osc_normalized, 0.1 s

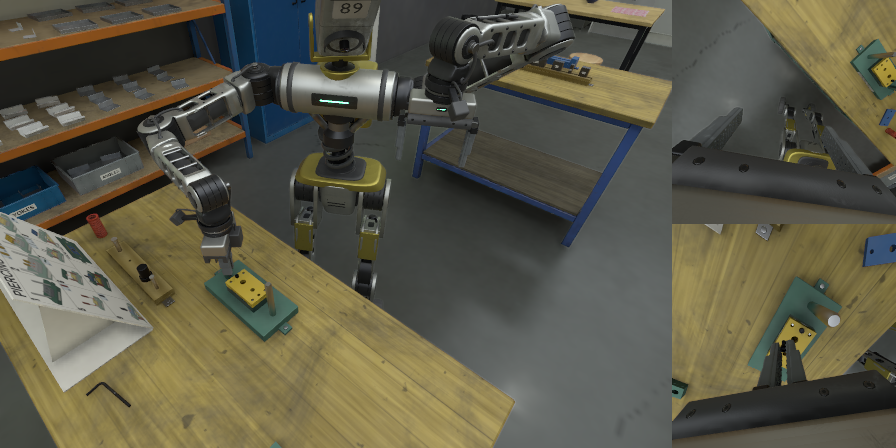R 497 -169 132, 1 0 -100, -97 -22 -1, 8. L 354 237 390, 0 0 -100, 0 -100 0, 110. Base. Camera 1007 169 776, -73 -13 -67, -19 98 1

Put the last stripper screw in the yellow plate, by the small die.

[0.016, 0.120, -0.018, -0.002, 0.001, 0.132, 0.99, 0.000, 0.000, 0.000, 0.000, 0.000, 0.000, -1.00, 0.000, 0.000, 0.000]
